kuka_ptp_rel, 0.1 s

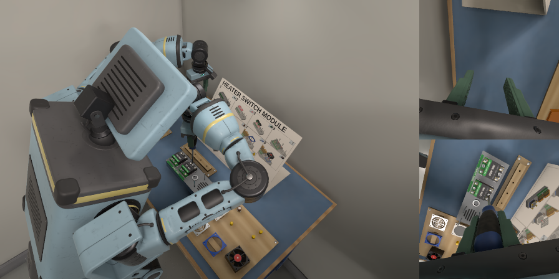R joints 129 13 -79 106 -75 100 -41, 386 6 212, 1 1 -100, 69 73 1, 29. L joints 125 43 -95 75 96 -92 122, 600 317 126, 1 0 -100, -100 0 -1, 51. Torso joints 413. Base. Camera 79 -553 973, 36 53 -76, 85 -53 4

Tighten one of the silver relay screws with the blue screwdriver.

R: PTP_REL {A1 -1.27, A2 -0.16, A3 1.25, A4 0.06, A5 -0.72, A6 0.79, A7 -12.27}
R: GRIP(0.0)
